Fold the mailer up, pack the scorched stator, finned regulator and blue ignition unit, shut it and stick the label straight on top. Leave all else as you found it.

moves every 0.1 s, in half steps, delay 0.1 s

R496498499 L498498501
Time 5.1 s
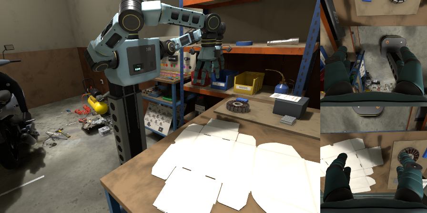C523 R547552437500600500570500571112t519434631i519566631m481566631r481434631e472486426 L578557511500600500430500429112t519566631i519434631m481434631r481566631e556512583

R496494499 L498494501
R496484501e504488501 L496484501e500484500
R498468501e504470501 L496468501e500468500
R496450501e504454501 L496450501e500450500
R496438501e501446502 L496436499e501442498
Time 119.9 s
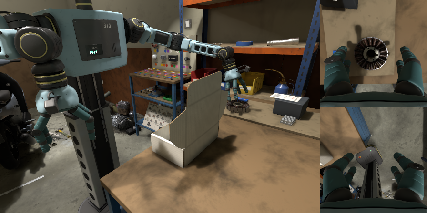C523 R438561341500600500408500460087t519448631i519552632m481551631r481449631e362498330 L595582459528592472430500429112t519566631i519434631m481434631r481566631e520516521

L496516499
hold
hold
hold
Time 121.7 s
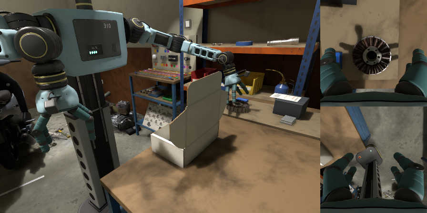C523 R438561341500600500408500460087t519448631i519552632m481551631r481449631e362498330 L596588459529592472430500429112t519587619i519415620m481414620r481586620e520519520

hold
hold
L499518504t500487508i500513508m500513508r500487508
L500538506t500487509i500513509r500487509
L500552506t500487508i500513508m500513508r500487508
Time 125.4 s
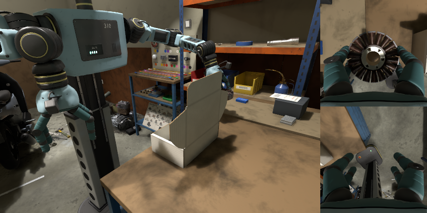C523 R438561341500600500408500460087t519448631i519552632m481551631r481449631e362498330 L565574444529592472430501428099t520556631i519441632m481442632r481557632e517512528

L400494393e526554426
L402494394e525554416
L402494394e522556404
L402494394e518556397
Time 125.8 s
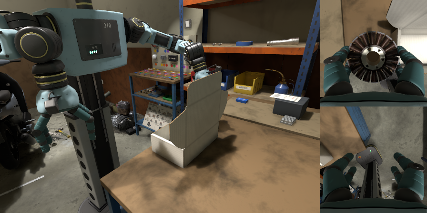C523 R438561341500600500408500460087t519448631i519552632m481551631r481449631e362497330 L548574426529592472430501428099t520556631i519441632m481442632r481557632e521521517

L402494394e512554389
L402494394498500501500e505548383
L404494395
L403494396i501566490m501565489r501436490
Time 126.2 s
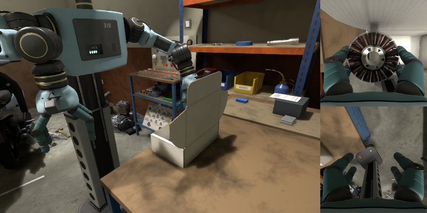C523 R438561341500600500408500460087t519448631i519552632m481551631r481449631e362497330 L532574408529592472430500428099t520556631i519441632m481442632r481557632e523530499

L408504402
L415526413
L436534435
L462524466
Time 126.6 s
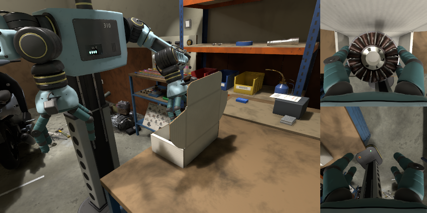C523 R438561341500600500408500460087t519448631i519552632m481551631r481449631e362497330 L518575392529592472431500428099t520556631i519441632m481441632r481557632e521536479

hold
Lt498457498i501566490m501565489r501436489
Li501566490m501565489r501436489
L501496504500500500500i501566490m501565489r501436489
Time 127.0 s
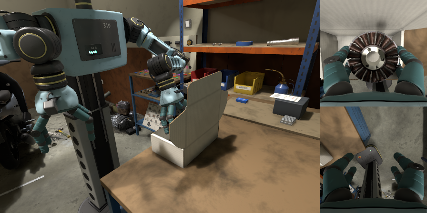C523 R437561341500600501408500460087t519448631i519552632m481551631r481449631e362497330 L512579385529592472430500428099t520556631i519441632m481441632r481557632e518538474

Lt499457498i501566490m501565489r501436489
Li501566490m501565489r501436489
Li501566490m501565489r501436489
Li501566490m501565489r501436489
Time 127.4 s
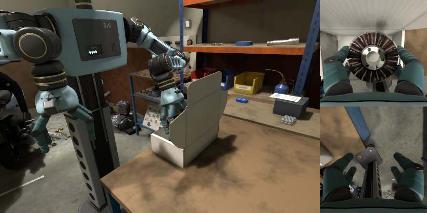C523 R437561341500600501408500460087t519448631i519552632m481551631r481449631e362497330 L512579385529592472430500428099t519556631i519441632m481441632r481556632e518538474

L498494506i501566490m501565489r501436489
L500494508i501565490m501565489r501436489
Li501565490m501565489r501436489
Li501565490m501565489r501436489
Li501565490m501565489r501436489
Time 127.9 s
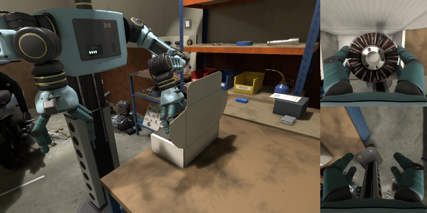C523 R438561341500600501408500460087t519448631i519552632m481551631r481449631e362497330 L513579386529592472430500428099t519556631i519441632m481441632r481556632e519538474

Li502565490m501565489r501436489
Li502565490m502565489r502436489
L499496504i502565490m502565489r502436489
L498522506i502565490m502565489r502436489
L500558506i502565490m502565490r502436489
L500588506i502565490m502564490r502436489
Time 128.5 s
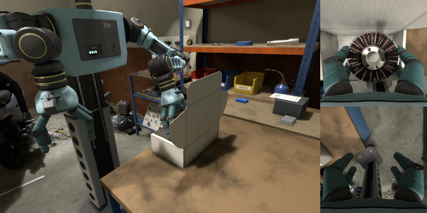C523 R437561341500600501408500460087t519448631i519552632m481551631r481449631e362497330 L513581386529592472430500428099t519556631i519441632m481441632r481556632e519538474

L498598506i502565490m502564490r502436489
L496580505i502565490m502564490r502436489
L496552505i502565490m502564490r502436489
L496524505i502565490m502564490r502436489
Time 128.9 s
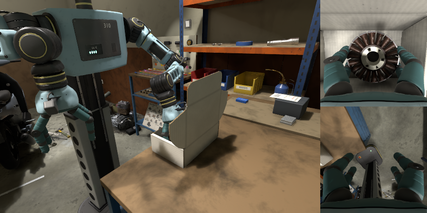C523 R438561341500600501408500460087t519448631i519552632m481551631r481449631e362497330 L513597386529592472430500428099t519556631i519441632m481441632r481556632e516542476

Li502565490m502564490r502436489
Li502565490m502564490r502436489
Li502565490m502564490r502436489
Li502565490m502564490r502436489
L499496504500498500500i502565490m502564490r502436489
Li502565490m502564490r502436489
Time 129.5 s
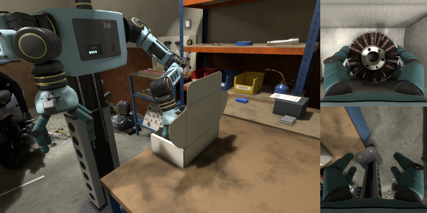C523 R437561341500600501408500460087t519448631i519552632m481551631r481449631e362497330 L513600386529592472430500428099t519556631i519441632m481441632r481556632e515543476

Li502565490m502564490r502436489
L499498502t499473502i501541501m501540501r501460500
Lt500496501i500507502m500507502r500493502
Lt500502500i500498500m500498500r500502500
Lt500503500i500497500m500497500r500503500
Lt500508500i500494499m500494499r500506500
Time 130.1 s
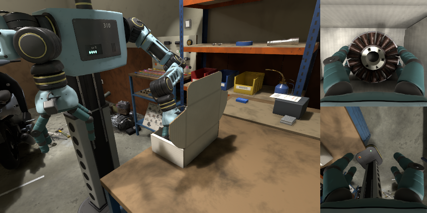C523 R437561341500600501408500460087t519448631i519552632m481551631r481449631e362497330 L513600386529592473431500428103t519558631i519439631m481439631r481559632e515543476

Lt499508500i500493499m500494499r500507500
Lm500494499r500506500
Lt499502500i500500501m500499501r500503500
L499496504i500503501m500502501
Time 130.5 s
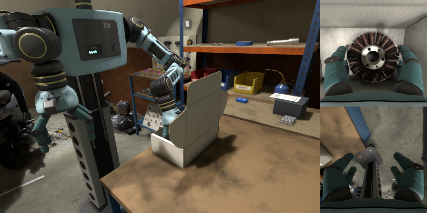C523 R437561341500600501408500460087t519448631i519552632m481551631r481449631e362497330 L513599386529592472431500428112t519567631i519431630m481431630r481567631e515543476

L499484504t500499500r500499500
L501462504
L502424507
L504394516e521474506
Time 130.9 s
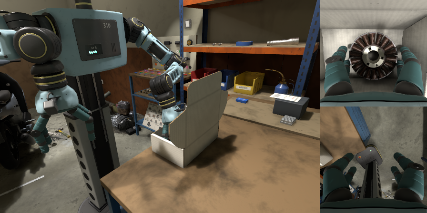C523 R437561341500600501408500460087t519448631i519552632m481551631r481449631e362497330 L513596386529592472431500428112t518566631i519434631m481434631r481566632e515542476

L506378531e526470518
L509386555501496502500
L513410583506486508500
L516434607508474515500
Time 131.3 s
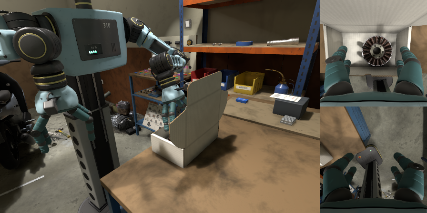C523 R437561341500600501408500460087t519448631i519552632m481551631r481449631e362497330 L514577392529592472432499427112t518566631i519434631m481434631r481566631e519538479

L518454622511466520500
L518466628512464522500
L520474631512462522500
L521476633512462522500
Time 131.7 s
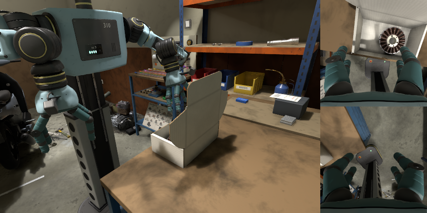C523 R437561341500600501408501460087t519448631i519552632m481551631r481449631e362497330 L517569412522596482446496416112t518566631i519434631m481434631r481566631e522534492

L521476633512462522500
L522474631512464522500
L527474627512464522500
L529474627512464522500
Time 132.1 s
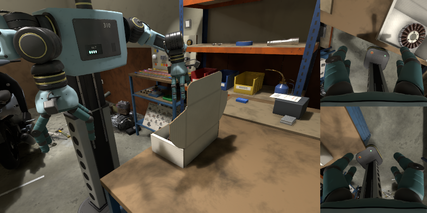C523 R438561341500600501408501460087t519448631i519552632m481551631r481449631e362497330 L520565434513599491466496406112t518566631i519434631m481434631r481566631e521526511

L521476633512462522500
L510478622511466520500
L503484582509478513500
L499492539
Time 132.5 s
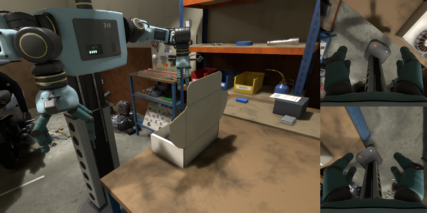C523 R438561341500600501408500460087t519448631i519552632m481551631r481449631e362497330 L524561455502600499487499401112t518566631i519434631m481434631r481566631e515510530

hold
L499500502
hold
hold
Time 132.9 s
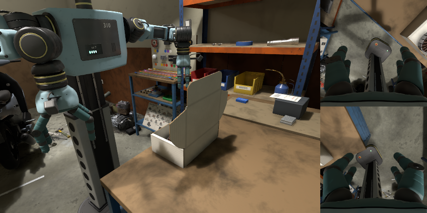C523 R438561341500600501408500460087t519448631i519552632m481551631r481449631e362497330 L524561458500600500489500401112t518566631i519434631m481434631r481566631e513505534

hold
hold
L496500501
hold
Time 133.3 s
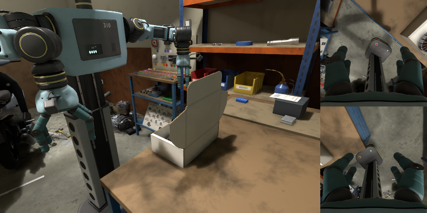C523 R437561341500600500408500460087t519448631i519552632m481551631r481449631e362497330 L524560458500600500489500401112t518566631i519434631m481434631r481566631e513505534

hold
hold
hold
B499503496
B498508488
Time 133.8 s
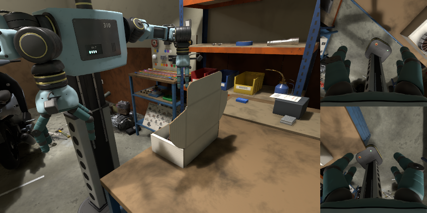C523 R438561341500600501408500460087t519448631i519552632m481551631r481449631e362497330 L523561458500600500489500401112t518566631i519434631m481434631r481566631e513505534

B496516477
B494523466
B491530457
B490536448
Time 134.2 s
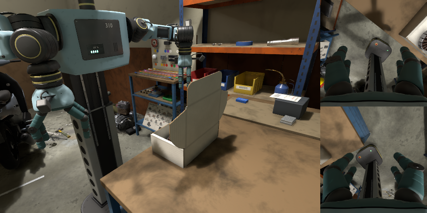C523 R432561346500600501405501467087t519448631i519552632m481551631r481449631e357497339 L526560456500600501481501402112t518566631i519434631m481434631r481566631e521505533

B489542440
B489547432
B488551427
B488554422
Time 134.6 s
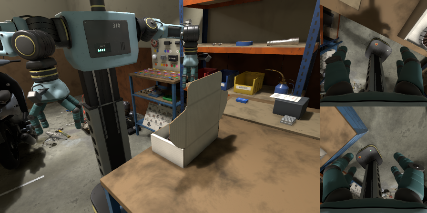C523 R421561362501600501401501485087t519448631i519552632m481551631r481449631e347497367 L533560453500600501464501407112t518566631i519434631m481434631r481566631e540505530

B487557419
B487558417
B487558417
B487557418
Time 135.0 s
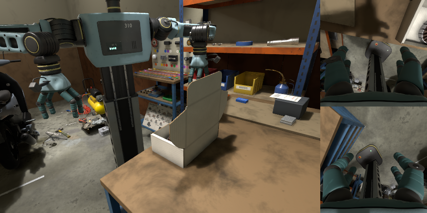C523 R411561385501600500400501509087t519448631i519552632m481551631r481449631e340497406 L542560447500600500443500418112t518566631i519434631m481434631r481566631e566505520

B487556420
B488554423
B489550428
B489545435
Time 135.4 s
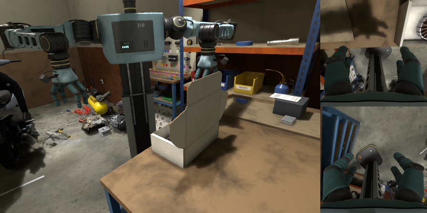C523 R407561409501600500405500531087t519448631i519552632m481551631r481449631e343497447 L549560440500600500426500433112t518566631i519434631m481434631r481566631e589505505

B490540442
B491534450
B493528460
B494521470
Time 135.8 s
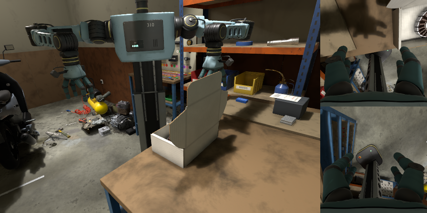C523 R408561426500600500411500546087t519448631i519552632m481551631r481449631e351497475 L553561433500600500416500446112t518566631i519434631m481434631r481566631e604505490

B496514480
B498506490
L496498501500500500500
hold
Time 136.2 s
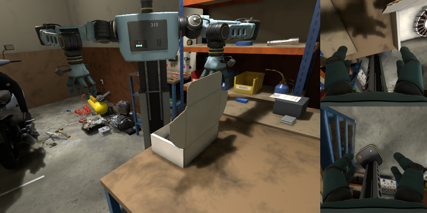C523 R409561431500600500414500551087t519448631i519552632m481551631r481449631e355497486 L554561431500600500413500450112t518566631i519434631m481434631r481566631e608505484

hold
hold
hold
hold
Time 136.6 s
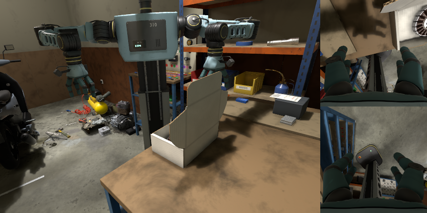C523 R408561431501600500414500551087t519448631i519552632m481551631r481449631e355497486 L553560431500600500413500450112t518566631i519434631m481434631r481566631e608505484

hold
hold
L522524504t500497500i500503500m500503500r500497500
L545550509t500488500i500512500m500512500r500488500
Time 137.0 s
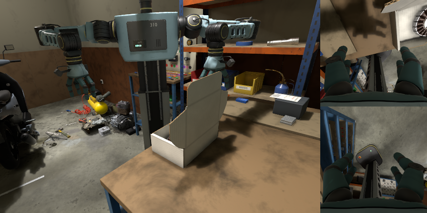C523 R408561431501600500414500551087t519448631i519552632m481551631r481449631e355497486 L553561431500600500413500450112t518566631i519434631m481434631r481566631e608505484

L569566522
L579564536500496500500t500489499i500510499m500511499r500490499
L590546547498480499500t500489499i500510499m500510499r500490499
L596526555498458499500t500489500i500511500m500511500r500490500
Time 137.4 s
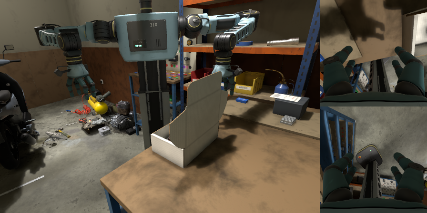C523 R408561431501600500414500551087t519448631i519552632m481551631r481449631e355497486 L563570433500600501413500450092t518554631i519446632m481446631r481555632e610495490

L589510553500440500500t500494500i500505500m500505500r500496500
L579502544500428500500t500497500i500505500m500505500r500495500
L581500514501424498500t500498500r500497500
L594498486501422498500t500491500i500513500m500514500r500487500
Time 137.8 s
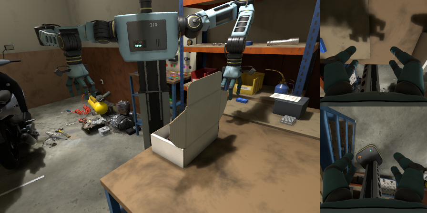C523 R408561431501600500414500551087t519448631i519552632m481551631r481449631e355497486 L579574442499600500436500423073t518544631i519455631m481455631r481546631e607478499

L604498464501422498500t500497500i500504500m500504500r500496500
L609498455500422500500t500502500i500499500m500499500r500500499
L608500453500422500500r500504500
L608500453499422498500t500503500
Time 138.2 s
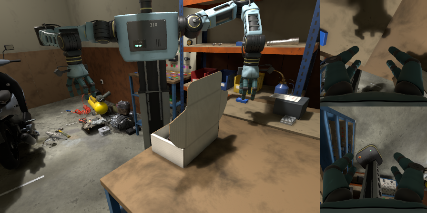C523 R408561431501600500414500551087t519448631i519552632m481551631r481449631e355497486 L597574436499600501477500403066t518541631i519459631m481460631r481541631e606477500

L607500454499422498500
L607498454499422498500
L607498454501422498500
L605504454501424498500
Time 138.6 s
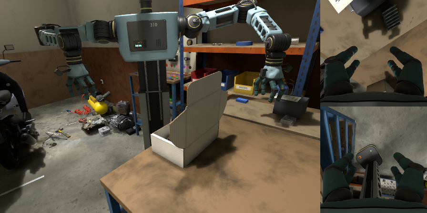C523 R408561431501600500414500551087t519448631i519552632m481551631r481449631e355497486 L613574429499600500518500402070t518543631i519457631m481457631r481543631e608483497

L600520457501430498500
L590542462499440498500
L562572474499462498500
L531592488499480498500
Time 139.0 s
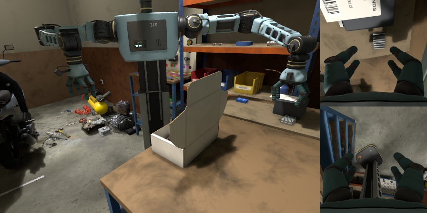C523 R408561431501600500414500551087t519448631i519552632m481551631r481449631e355497486 L632578421499600500559501420070t518543631i519457631m481457631r481544631e610496490

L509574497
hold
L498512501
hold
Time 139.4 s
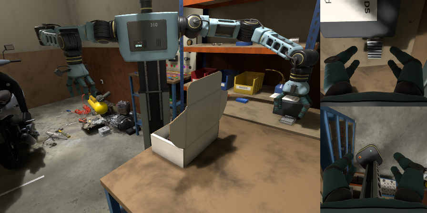C523 R408561431500600500414500551087t519448631i519552632m481551631r481449631e355497486 L635589420499600500564500423070t518543631i519457631m481457631r481544631e609506486

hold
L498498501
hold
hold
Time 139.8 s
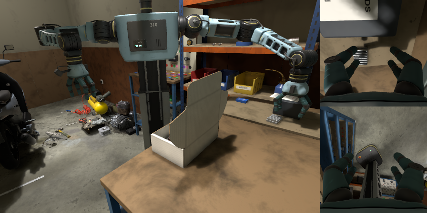C523 R408561431500600500414500551087t519448631i519552632m481551631r481449631e355497486 L635589420500600500564500423070t518543631i519457631m481457631r481544631e609506486

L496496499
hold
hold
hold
